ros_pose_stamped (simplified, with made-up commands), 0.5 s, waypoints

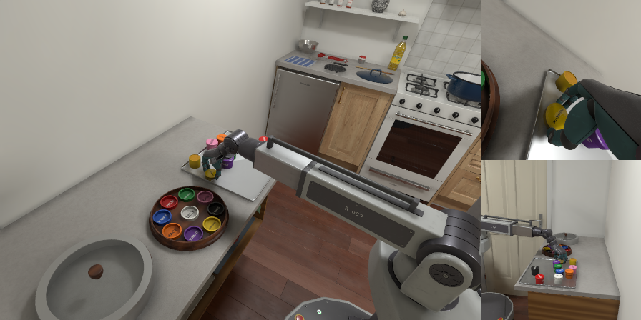R 673 -388 879, 0 0 -100, 76 -65 0, 47, tips 15 15 122, 24 77 123, 6 77 123, -8 31 75, -17 31 67. Camera 508 419 1565, 5 -80 -60, -99 -13 9
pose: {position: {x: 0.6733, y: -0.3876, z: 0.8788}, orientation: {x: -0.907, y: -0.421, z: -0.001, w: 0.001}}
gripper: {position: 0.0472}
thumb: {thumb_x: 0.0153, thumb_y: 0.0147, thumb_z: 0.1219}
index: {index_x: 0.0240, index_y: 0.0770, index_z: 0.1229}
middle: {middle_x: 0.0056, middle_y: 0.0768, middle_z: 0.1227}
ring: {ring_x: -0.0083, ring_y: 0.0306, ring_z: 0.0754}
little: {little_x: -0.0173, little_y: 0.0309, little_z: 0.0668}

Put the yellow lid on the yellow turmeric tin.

pose: {position: {x: 0.6954, y: -0.4005, z: 0.9374}, orientation: {x: -0.907, y: -0.421, z: -0.001, w: 0.000}}
gripper: {position: 0.0322}
thumb: {thumb_x: 0.0167, thumb_y: 0.0390, thumb_z: 0.1161}
index: {index_x: 0.0220, index_y: 0.0621, index_z: 0.1210}
middle: {middle_x: 0.0058, middle_y: 0.0630, middle_z: 0.1189}
ring: {ring_x: -0.0081, ring_y: 0.0287, ring_z: 0.0684}
little: {little_x: -0.0159, little_y: 0.0297, little_z: 0.0602}
